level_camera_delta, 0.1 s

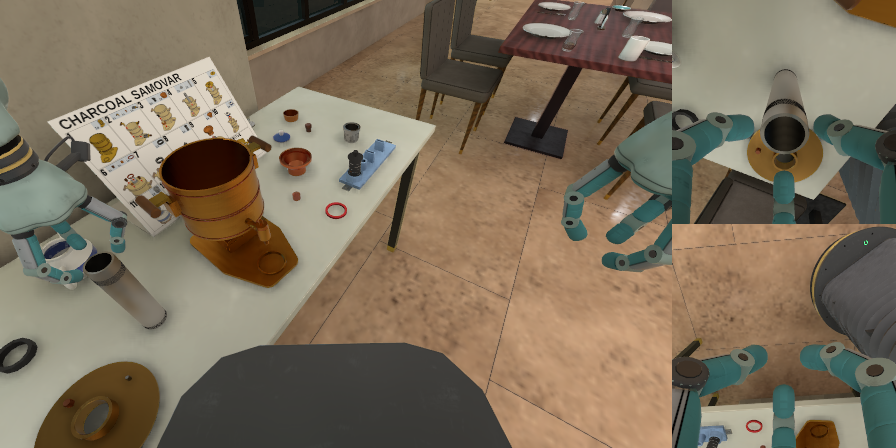R 303 262 215, 0 100 0, -92 0 -40, 31, tips 0 -23 147, 20 11 147, -21 12 147. L -359 352 264, -1 100 0, 90 1 43, 53, tips 0 34 146, 29 -17 146, -30 -17 146. Base. Camera 570, 0 74 67, 100 0 0

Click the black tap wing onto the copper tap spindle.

R500500500500500500501t500500500i500500500m500500500 L485488497500486500501t500500500i501500500m500500500 B500500500
